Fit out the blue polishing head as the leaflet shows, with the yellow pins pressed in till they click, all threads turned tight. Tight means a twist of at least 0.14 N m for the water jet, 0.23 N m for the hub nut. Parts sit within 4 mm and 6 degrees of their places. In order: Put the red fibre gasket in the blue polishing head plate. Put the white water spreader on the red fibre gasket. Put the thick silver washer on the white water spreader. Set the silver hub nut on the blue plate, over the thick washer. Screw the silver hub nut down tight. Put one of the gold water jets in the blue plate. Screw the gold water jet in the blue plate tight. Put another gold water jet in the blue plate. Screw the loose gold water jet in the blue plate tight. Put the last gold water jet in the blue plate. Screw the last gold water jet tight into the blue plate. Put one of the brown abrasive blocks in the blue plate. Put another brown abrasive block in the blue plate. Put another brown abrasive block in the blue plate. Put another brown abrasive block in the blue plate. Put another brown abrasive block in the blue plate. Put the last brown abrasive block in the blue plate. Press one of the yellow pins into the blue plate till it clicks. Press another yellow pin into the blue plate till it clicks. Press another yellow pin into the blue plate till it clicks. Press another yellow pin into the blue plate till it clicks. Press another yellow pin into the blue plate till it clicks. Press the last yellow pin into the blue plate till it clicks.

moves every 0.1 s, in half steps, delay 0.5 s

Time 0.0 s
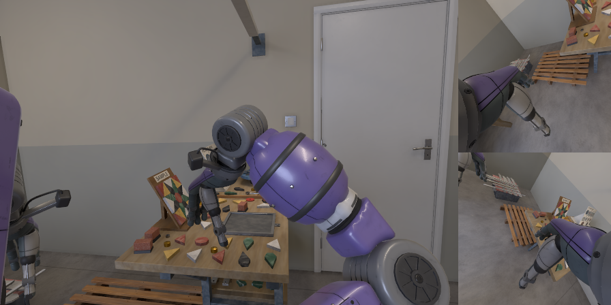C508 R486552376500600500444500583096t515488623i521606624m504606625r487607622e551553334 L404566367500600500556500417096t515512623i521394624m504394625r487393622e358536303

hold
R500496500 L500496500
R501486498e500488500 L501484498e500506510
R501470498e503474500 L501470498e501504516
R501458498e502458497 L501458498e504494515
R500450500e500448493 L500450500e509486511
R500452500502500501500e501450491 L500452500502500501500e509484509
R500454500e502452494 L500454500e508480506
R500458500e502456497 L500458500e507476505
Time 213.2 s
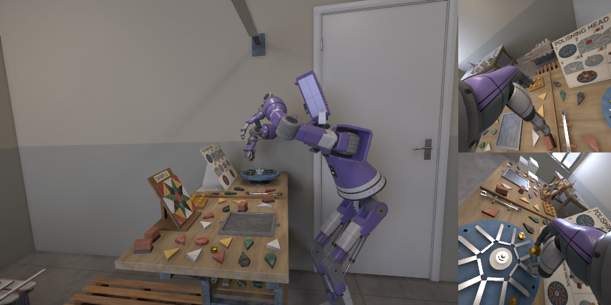C508 R532579704500600500460500409011t517529607i518563608m506545563r490543555e608539749 L530530630500600500599500515096t515512623i521394624m504394625r487393622e567517567

R510506531503436500500
R507508525503452500500
R505506521503460500500
R506510519503462500500e481486492
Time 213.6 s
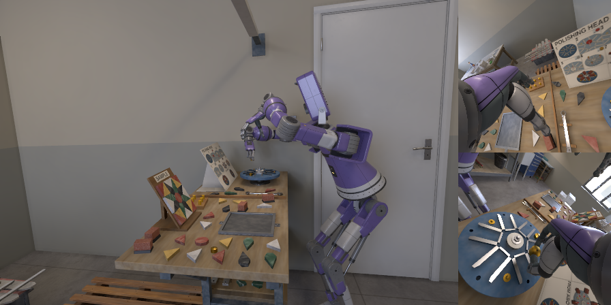C508 R535580712500600499514499401011t517529607i518563608m506545563r490543555e597544745 L530530630500600500599500515096t515512623i521394624m504394625r487393622e567517567

R504534515503470500500e491484496
R504556512500478500500
R503562507500488500500
R500550503
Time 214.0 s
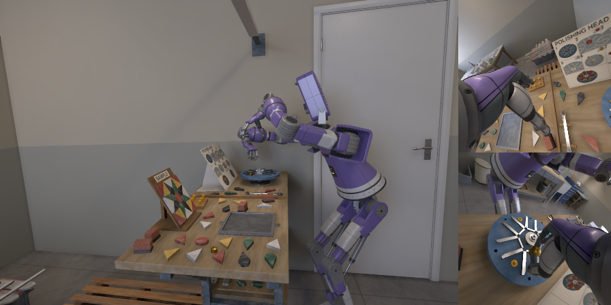C508 R536581719500600499553500415011t517529607i518563608m506545563r490543555e590546742 L530530630500600500599500515096t515512623i521394624m504394625r487393622e567517567

R500528500
hold
hold
hold
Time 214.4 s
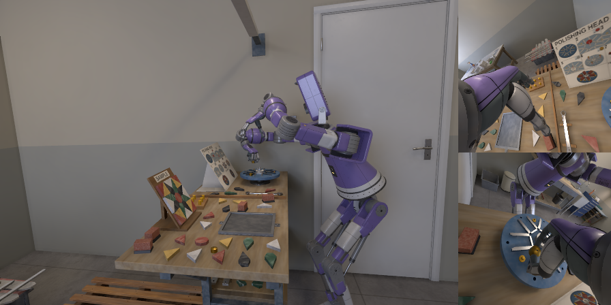C508 R537590722500600499569499428011t517529607i518563608m506545563r490543555e589545741 L530530630500600500599500515096t515512623i521394624m504394625r487393622e567517567

hold
hold
R500500503
R500502503
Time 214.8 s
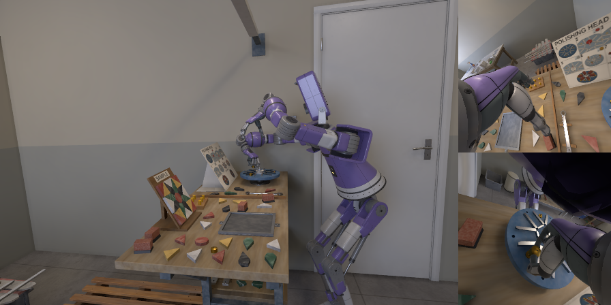C508 R537595722500600500570500428011t517529607i518563608m506545563r490543555e589546741 L530530630500600500599500515096t515512623i521394624m504394625r487393622e567517567

R500506503
R500510500i501492497
R500512500
R500512500500498500500
R500510500
R500500500500500500500
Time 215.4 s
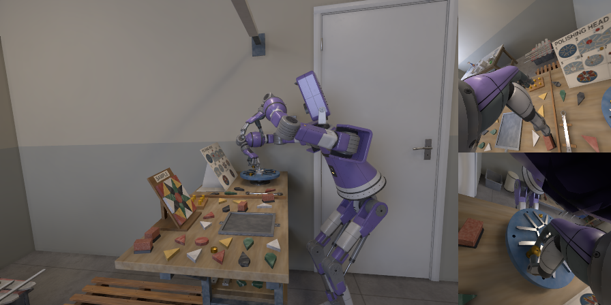C508 R537595722500600500569500428011t517529607i518563608m506545563r490543555e589546741 L530530630500600500599500515096t515512623i521394624m504394625r487393622e567517567

hold
hold
hold
hold
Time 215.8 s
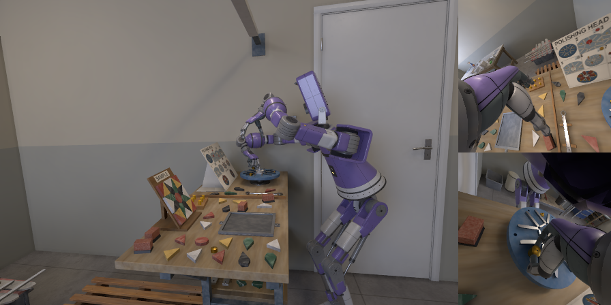C508 R538598722500600500570500429011t517529607i518563608m506545563r490543555e589547741 L531530630500600500599500515096t515512623i521394624m504394625r487393622e567517567

hold
R499498502500542500500
R499498502500584500500t500505497i502491495
R499498502500604500500
R499498502500604500500
R499498502500606500500
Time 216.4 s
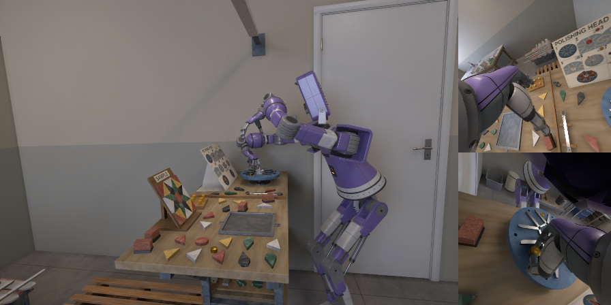C508 R538597722500600500570500429011t517529607i518563608m506545563r490543555e589547741 L530530630500600500599500515096t515512623i521394624m504394625r487393622e567517567

R500498503499604502500
R500496503497606500500
R500498503497602500500e580460508
R500498503499598502500
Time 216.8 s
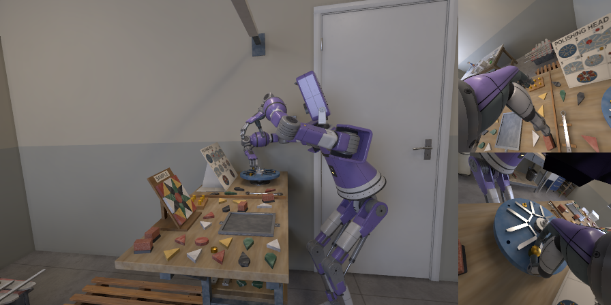C508 R537597723500600501512501401011t517529607i518563608m506545563r490543555e603543747 L530530630500600500599500515096t515512623i521394624m504394625r487393622e567517567

R502498504500588500500
R502498504500582500500
R502498501500572500500
R502498501499570502500
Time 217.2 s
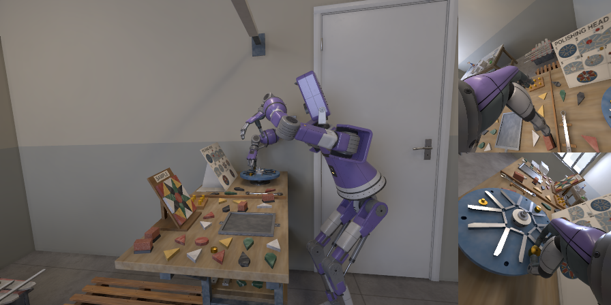C508 R537597723501600500441501419011t516529607i518563608m506545563r490543555e620534751 L530530630500600500599500515096t515512623i521394624m504394625r487393622e567517567

R503498500500570500500e507500500
R503498500500576500500e504530505
R502498501500582500500
R502498501500590500500
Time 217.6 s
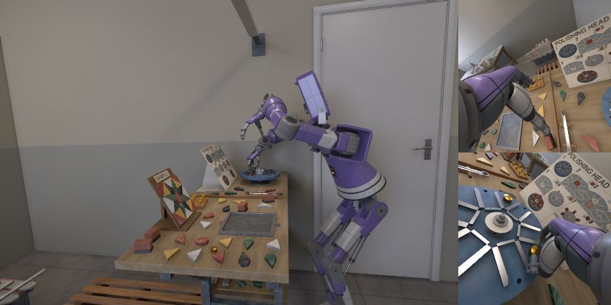C508 R538597723501600500406501466011t517529607i518563608m506545563r490543555e628526750 L530530630500600500599500515096t515512623i521394624m504394625r487393622e567517567

R502498501502600501500
R502498501502606501500
R502498501500606500500
R503498500500606500500
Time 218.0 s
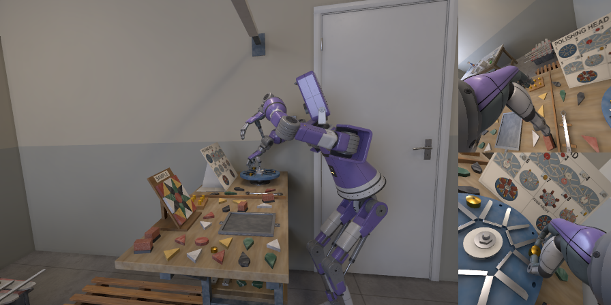C508 R538597723501600500402501519010t516529607i518563608m506545563r490543555e628529750 L530530630500600500599500515096t515512623i521394624m504394625r487393622e567517567

R501498498501600498500
R501498498501566498500e436532479
R500498500501528498500
R502498501t502506497i501492496
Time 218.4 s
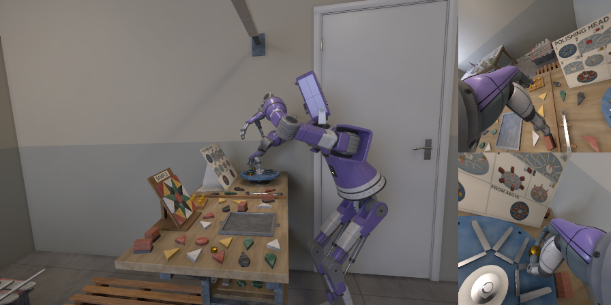C508 R538597723499600499439500580011t517529607i518563608m506545563r490543555e613538750 L530530630500600500599500515096t515512623i521394624m504394625r487393622e567517567

hold
Rt502505498i501493497
Rt500502499i501497499
Rt499500500i500501500
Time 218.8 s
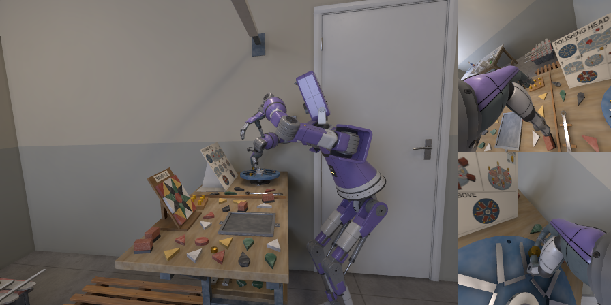C508 R538597723499600500483500599011t516529607i518563608m506545563r490543555e600544746 L530530630500600500599500515096t515512623i521394624m504394625r487393622e567516567

Rt499499500
R500500500500494500500t499498499i500502499
R499500502498460499500t499497500i500502500
R499500502498422499500t499495501i499505500m500500501r500499501
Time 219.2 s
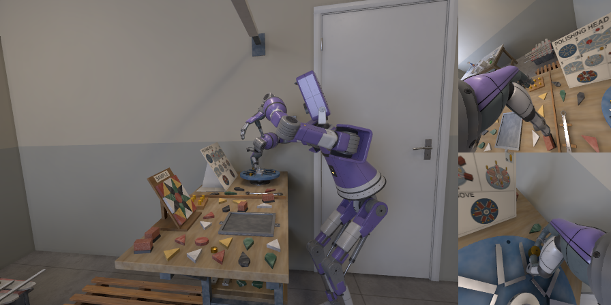C508 R538597723500600500483500599012t517528608i518564608m506545563r490543555e600545746 L530530630500600500599500515096t515512623i521394624m504394625r487393622e567517567

R500500500500402500500t500496500m500499505r500498505
R500500500500394500500t501499499m500498507r500497506e594452515
R500500500500396500500m500498508r500498506
R498500499499396502500t501501499m500500506r500499505
R501502498497406500500r500500504
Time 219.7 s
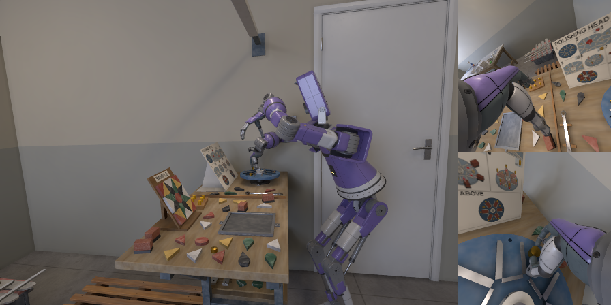C508 R538597724500600500458500591017t516524608i518567608m506545563r490543556e607541749 L530530630500600500599500515096t515512623i521394624m504394625r487393622e567517567

R500500500497414500500m500500502
R497500500499418502500
R497498500499424502500m500500501r500500501
R497500500499428502500
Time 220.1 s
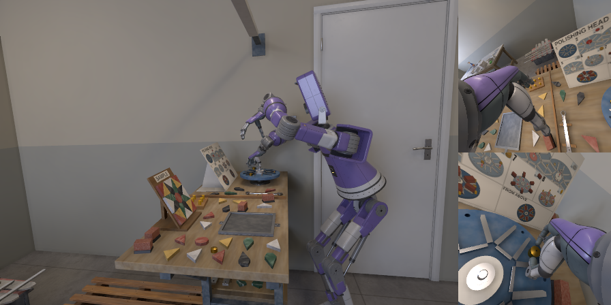C508 R538597723501600501407500537019t517523607i517570608m506543572r490540563e625532751 L530530630500600500599500515096t515512623i521394624m504394625r487393622e567517567

R497500500499426502500
R498500499499422502500
R500498497500416500500
R498500496500408500500
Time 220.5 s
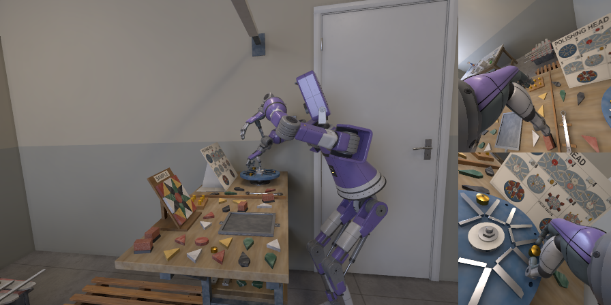C508 R538598723501600500402501480018t517523606i517570608m506543574r490540566e629527750 L530530630500600500599500515096t515512623i521394624m504394625r487393622e567517567

R498500496500400500500
R500500497500398500500
R501500496500394500500
R502502497500398500500
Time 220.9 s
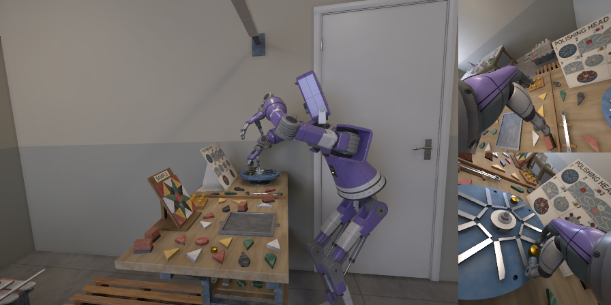C508 R538597723500600500427500431019t517523606i517570608m506544574r490540566e624532751 L531530630500600500599500515096t515512623i521394624m504394625r487393622e567517567

R501502498501398498500
R500502500503396500500e414526466
R500500500503400500500
R500498500503432500500
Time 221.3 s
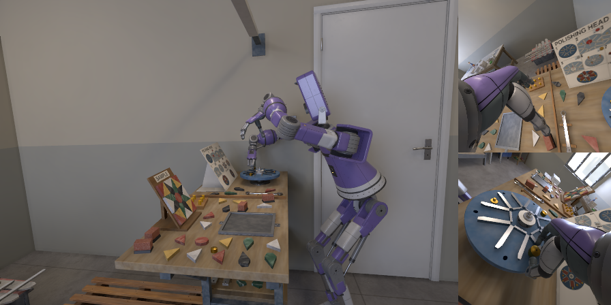C508 R537597723499600500492499400019t517523606i517570608m506544574r490540566e608540749 L530530630500600500599500515096t515512623i521394624m504394625r487393622e567517567

hold
hold
R502502501
Rt500502500i500497500
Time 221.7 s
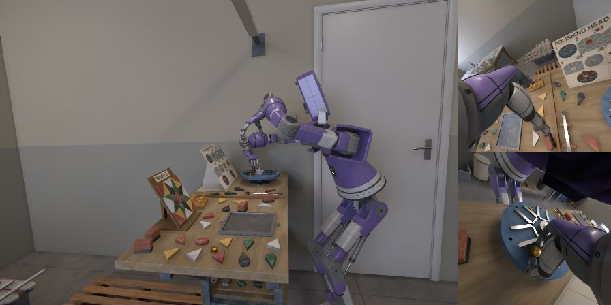C508 R538597722500600499562499421019t517523606i517570608m506544574r490540566e591546742 L530530630500600500599500515096t515512623i521394624m504394625r487393622e567517567

Rt500505500i500495500
Ri500495500
Ri500495500
R500500500500502500500t500497500i501495500
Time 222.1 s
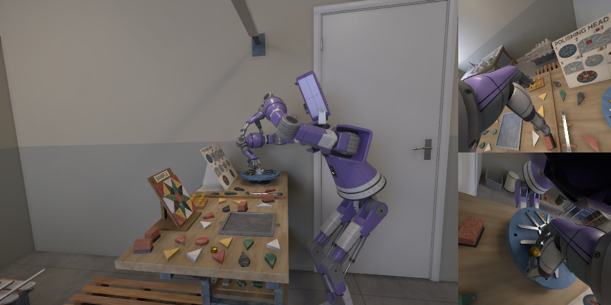C508 R538597722500600500570500428018t517523606i517570608m506544574r490540566e589547741 L530530630500600500599500515096t515512623i521394624m504394625r487393622e567517567

Rt500499499i500498499
R500500500500508500500t500505498i501495497m500500498r500500498
R499500502500540500500t501510496i502491494m500500497r500500497
R499500502500576500500t501510496i502489494m500500497r500500497
R499500502500596500500t501511497i502488495m500500497r500500497
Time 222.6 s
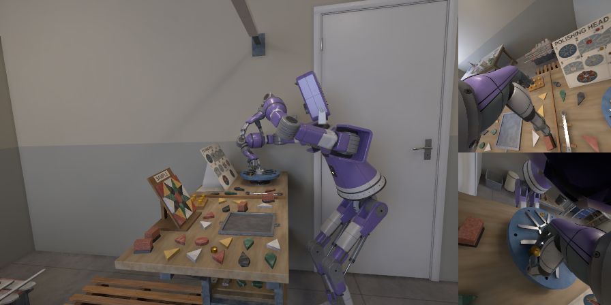C508 R538597722500600500570500428012t517527607i517564609m506544574r490540566e589547741 L530530630500600500599500515096t515512623i521394624m504394625r487393622e567517567

R500500503500602500500t501510497m500500497r500500497
R500500503500604500500m500500497r500500497
R500502503500606500500m500500497r500500497
R500502503499604502500
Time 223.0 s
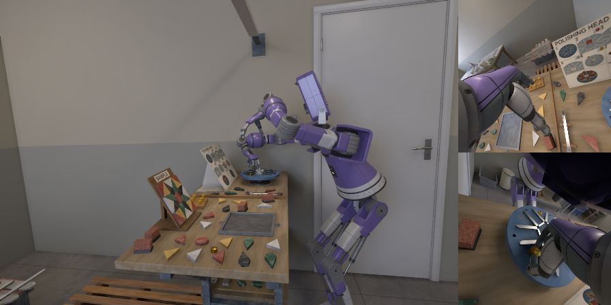C508 R538597722500600500554500416010t517528605i518563607m506544572r490540564e594545744 L530530630500600500599500515096t515512623i521394624m504394625r487393622e567517567

R500502503499602502500m500500497r500501497e582464509
R500502503499598502500
R500504503499590502500m500500497
R502504501500582500500m500501498r500501499e535456495
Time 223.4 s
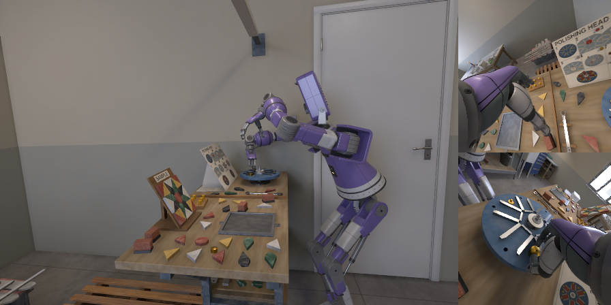C508 R537597723500600501484501401009t517529606i518563608m507544568r490540560e612539750 L530530630500600500599500515096t515512623i521394624m504394625r487393622e567517567

R502502501500574500500
R502504501498568499500
R503504500498570499500e509504501
R503504500500576500500e499532504
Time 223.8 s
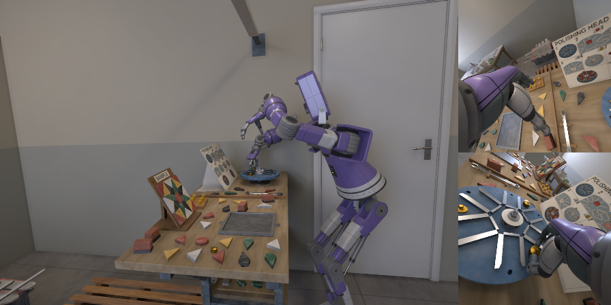C508 R537597723500600501423500436009t518529606i518563608m507544565r490541557e626531751 L531530630500600500599500515096t515512623i521394624m504394625r487393622e567517567

R502504501500584500500
R502504501500592500500
R502504501500600500500e442540503
R503504500502604501500
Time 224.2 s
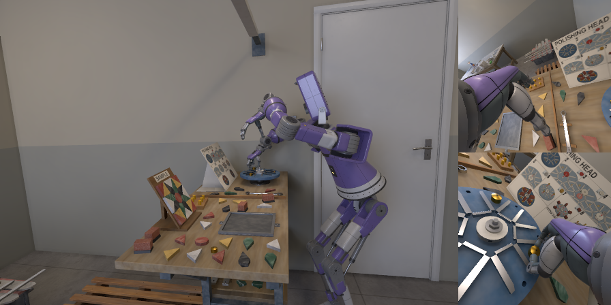C508 R538597723501600500401501484010t518529606i518563608m507545563r490542556e629526750 L530530630500600500599500515096t515512623i521394624m504394625r487393622e567517567

R501504498501604498500
R500504500501604498500
R500504500501602498500
R500504500502568497500
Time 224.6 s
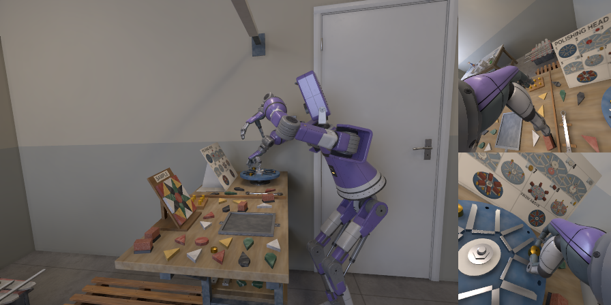C508 R538597723500600499410500544010t517529606i518563608m507545563r490542556e622533751 L531530630500600500599500515096t515512623i521394624m504394625r487393622e567517567

R500502500501528496500
hold
hold
R502504501501500498500t501508497i502490495r500501500
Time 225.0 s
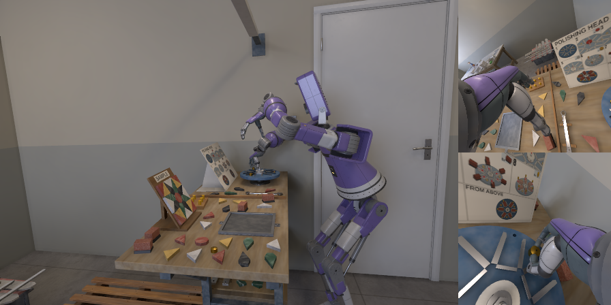C508 R538597723499600499463500593010t517529606i518563608m507545563r490542556e604543748 L531530630500600500599500515096t515512623i521394624m504394625r487393622e567517567

Rt500503499i501496499
Rt500499500i500501500r500499500
R499502502498490499500r500499500
R499502502498456499500t500498500i500501500
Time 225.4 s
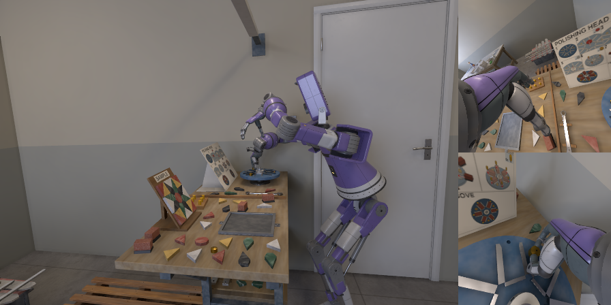C508 R538597723499600500483500599010t517529606i518563608m507545563r490542556e600544746 L531530630500600500599500515096t515512623i521394624m504394625r487393622e567517567

R500502503500418500500t500497500i500502500
R500502503500400500500t499495500i499506499m500500501r500500501
R499500502500394500500t499495500m500499505r500499505e597456515
R497498500500392500500t500498500m500498507r500499505
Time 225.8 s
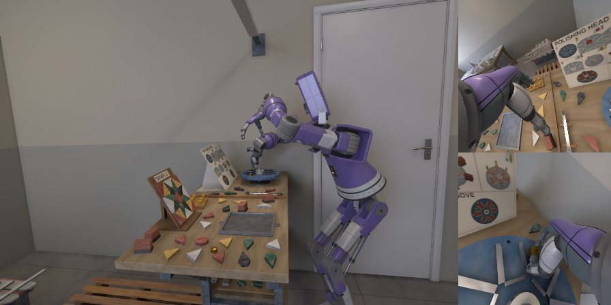C508 R538597723499600500483500598011t517528607i518565609m507545563r490542556e601544747 L530530630500600500599500515096t515512623i521394624m504394625r487393622e567517567

R498498499500396500500t500501500i500501500m500499507r500499506
R500500500500404500500i500499500m500500506r500499505
R500500500499412502500
R499498502497420500500r500500502
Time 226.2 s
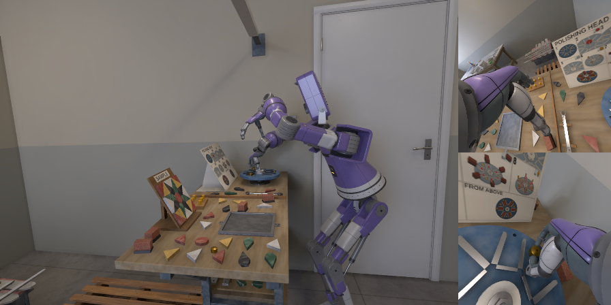C508 R538598724500600500432500573018t517524606i517569608m507545564r490542557e618536751 L531530630500600500599500515096t515512623i521394624m504394625r487393622e567517567

R496498502499426502500
R497498500499428502500r500500501
R498500499499426502500
R498500499499420502500
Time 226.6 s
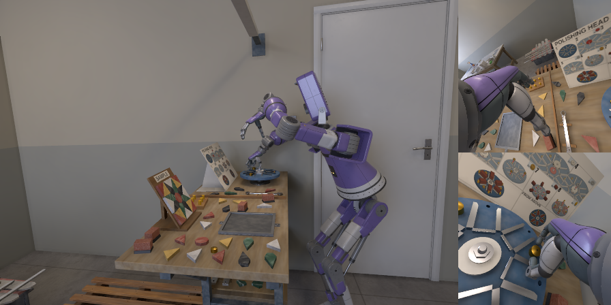C508 R538598723501600501401501510018t516524607i517570608m507543573r490540564e629529750 L531530630500600500599500515096t515512623i521394624m504394625r487393622e567517567

R498500496500414500500
R498500496500404500500
R498500496500398500500
R500500497500396500500
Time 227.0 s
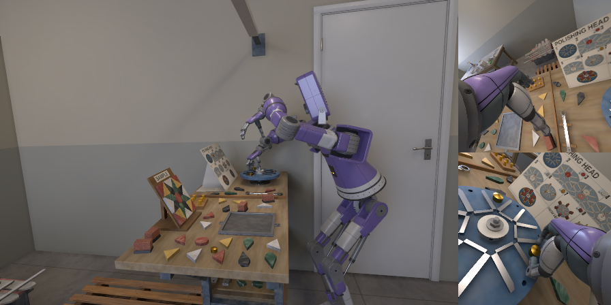C508 R538598724500600500409501458017t516524606i517570608m507543574r490540566e627530751 L530530630500600500599500515096t515512623i521394624m504394625r487393622e567517567

R501500498500394500500
R502500497501394498500
R502502497501392498500e413526468
R501502498503394500500
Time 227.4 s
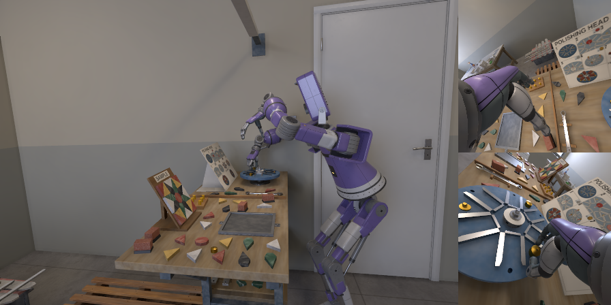C508 R537598723500600500453500412017t516524606i517570608m507543574r490540566e615537750 L530530630500600500599500515096t515512623i521394624m504394625r487393622e567517567

R500500500503398500500
R502500501503432500500
R500500500503472500500
hold
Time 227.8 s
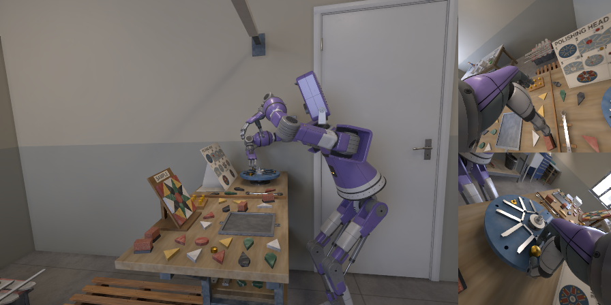C508 R538598722500600499527499404018t516524606i517570608m507543574r490540566e597545745 L530530630500600500599500515096t515512623i521394624m504394625r487393622e567517567

hold
hold
hold
Rt501505500i501495500
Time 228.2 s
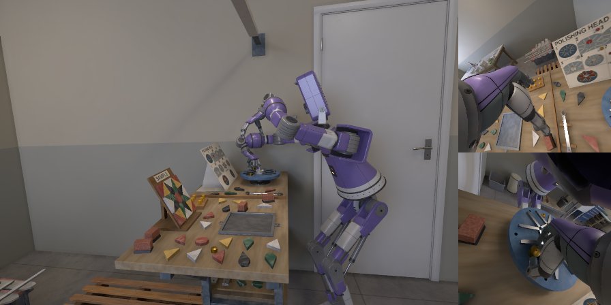C508 R538597722500600499575499434017t516524606i517570608m507543574r490540566e588547741 L530530630500600500599500515096t515512623i521394624m504394625r487393622e567517567

hold
R500500503500502500500i501495500
Rt500498500i500495500
R500500500500502500500i500499500
R500500500500510500500t501503498i501496498m500500499r500500499
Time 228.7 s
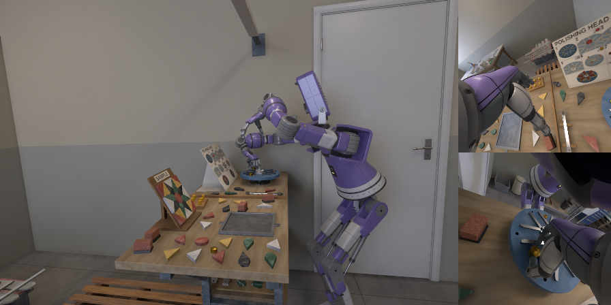C508 R538598722500600500576500435016t517525607i517569608m507543574r490540566e588547740 L530530630500600500599500515096t515512623i521394624m504394625r487393622e567517567

R499500502500544500500t501508497i502492496m500500497r500500497
R499500502500582500500t501511496i502490495
R499500502500602500500m500500497r500500497
R498500503500606500500t501511496i501488495m500500497r500500497
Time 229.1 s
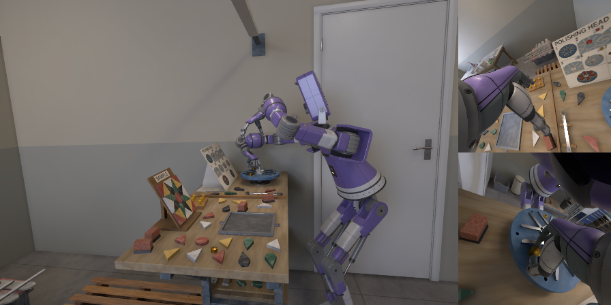C508 R538598722500600500575500434013t517526607i518564608m507543574r490540566e588547740 L530530630500600500599500515096t515512623i521394624m504394625r487393622e567517567

R500500503500606500500m500500497r500500497
R500500503499606502500m500500497r500500497
R500500503499606502500m500500497r500501497e592462518
R500500503500608500500
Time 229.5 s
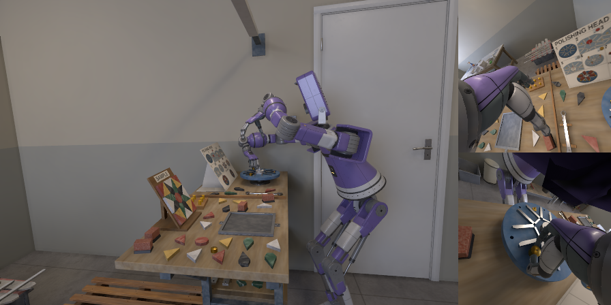C508 R537598722500600500535500406010t517529606i519563607m507543571r490540563e597545745 L530530630500600500599500515096t515512623i521394624m504394625r487393622e567517567

R500500503499600502500m500500497r500501498
R500502503499594502500
R500502503500586500500
R502500501500576500500m500501499r500501499
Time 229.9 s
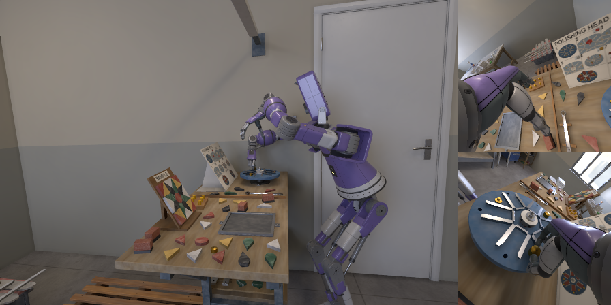C508 R537598723500600501461501408009t518529606i518564608m507543566r490540559e615537750 L530530630500600500599500515096t515512623i521394624m504394625r487393622e567517567

R502502501500572500500
R503502500500574500500e507502500
R503502500500576500500e505534506
R502502501500582500500
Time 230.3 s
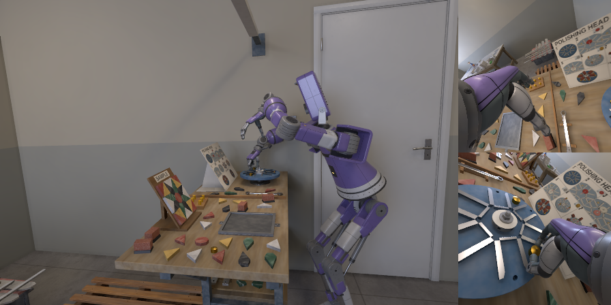C508 R537598723500600500412501453009t518529606i518564608m507543564r490541557e627529750 L531530630500600500599500515096t515512623i521394624m504394625r487393622e567517567

R502502501500592500500
R502502501500600500500
R500500500500608500500
R500500500500606500500
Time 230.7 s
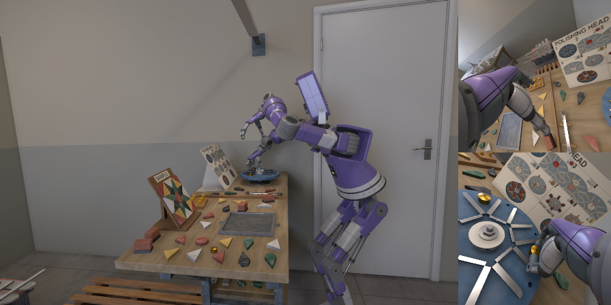C508 R538598723500600500400500504010t518529606i518564608m507544563r490542556e629529750 L530530630500600500599500515096t515512623i521394624m504394625r487393622e567517567

R500500500498606499500
R501500498500602497500
R500500500501566498500e437520482
R500500500i503487493m500501500r499501500
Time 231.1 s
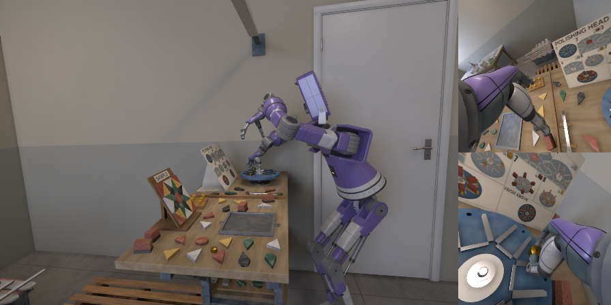C508 R538598723499600500426500568010t518529606i518564608m507544563r490542556e618536751 L531530630500600500599500515096t515512623i521394624m504394625r487393622e567517567

hold
R500500500500500497500
hold
R499500502
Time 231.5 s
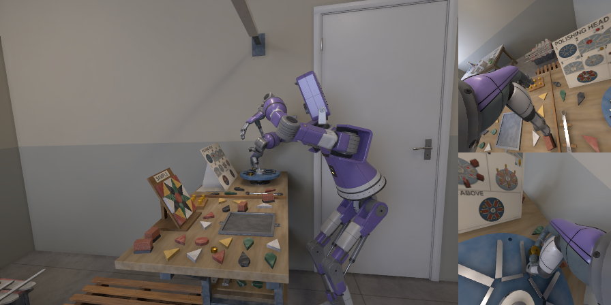C508 R538598723499600500482500598010t518529606i518563608m507544563r490542556e601544747 L530530630500600500599500515096t515512623i521394624m504394625r487393622e567517567

Rt500507497i501490495
Rt500503499i500497499
R499500502498498499500t500499500i500501500
Rt500499500
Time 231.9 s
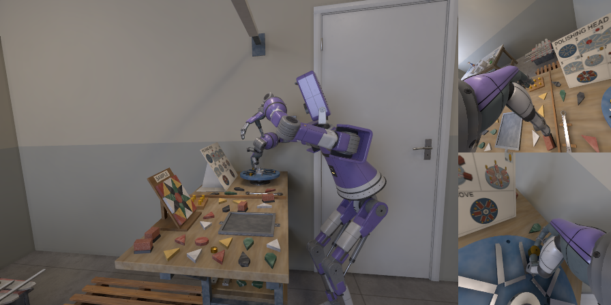C508 R539598723499600501484499599010t518529606i519563608m507545563r489543556e600543746 L531530630500600500599500515096t515512623i521394624m504394625r487393622e567517567

R499502502498492499500t500498500i500502500
R499502502498456499500t500497500i500502500
R499502502500416500500t499495500i499506499m500499502r500499501
R502500501500394500500t499495500i499504499m500499505r500499505
R500498500500390500500t499498499m500500506r501497507
R498498499500388500500t500501499i499500500m500500506r501498507
